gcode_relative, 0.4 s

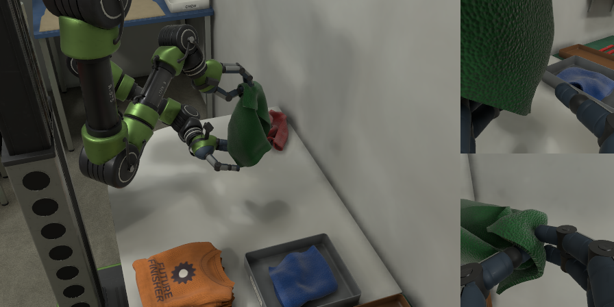R 450 -24 410, 91 0 -41, 41 14 90, 0, tips 0 -7 141, 12 6 143, -12 10 145. L 418 -70 181, 71 -70 -13, -70 -71 0, 34, tips 0 26 146, 12 -25 147, -12 -25 147. Base. Camera 61 -1103 1152, 23 72 -65, 95 -30 0

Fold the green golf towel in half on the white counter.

T2 G91 G1 X1.8 Y-2.0 Z-1.9 A0.0 B0.0 C0.0 S16.8
T2 M100 (thumb) 0.0 -14.1 -4.1
T2 M100 (index) 0.0 10.5 -2.9
T2 M100 (middle) 0.0 9.9 -2.9
